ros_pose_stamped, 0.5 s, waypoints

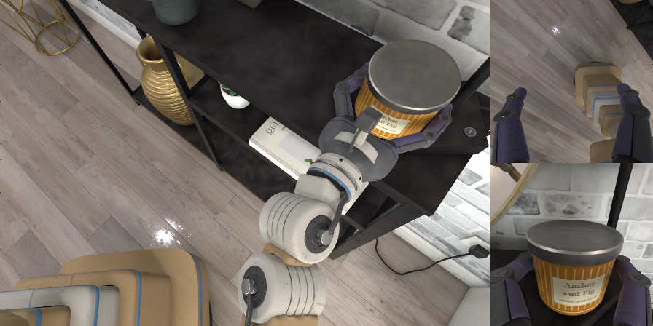R 326 -706 898, 72 -69 -6, -69 -72 0, 91, tips 0 -52 146, 0 56 147. L 459 279 1013, -3 0 -100, 0 -100 0, 126, tips 0 75 146, 0 -74 147. Camera 95 -514 1253, 39 6 -92, -7 -99 -10
right_pose: {position: {x: 0.3265, y: -0.7058, z: 0.8978}, orientation: {x: 0.677, y: -0.272, z: 0.635, w: 0.254}}
right_gripper: {position: 0.0914}
right_thumb: {thumb_x: 0.0000, thumb_y: -0.0516, thumb_z: 0.1460}
right_index: {index_x: 0.0000, index_y: 0.0564, index_z: 0.1469}
left_pose: {position: {x: 0.4586, y: 0.2788, z: 1.0131}, orientation: {x: -1.000, y: 0.001, z: 0.017, w: 0.001}}
left_gripper: {position: 0.1261}
left_thumb: {thumb_x: 0.0000, thumb_y: 0.0746, thumb_z: 0.1460}
left_index: {index_x: 0.0000, index_y: -0.0741, index_z: 0.1465}

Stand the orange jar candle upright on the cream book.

right_pose: {position: {x: 0.2867, y: -0.6693, z: 0.9229}, orientation: {x: 0.687, y: -0.251, z: 0.641, w: 0.234}}
right_gripper: {position: 0.0765}
right_thumb: {thumb_x: 0.0000, thumb_y: -0.0156, thumb_z: 0.1403}
right_index: {index_x: 0.0000, index_y: 0.0013, index_z: 0.1360}
left_pose: {position: {x: 0.4585, y: 0.2790, z: 1.0133}, orientation: {x: -1.000, y: 0.001, z: 0.017, w: 0.001}}
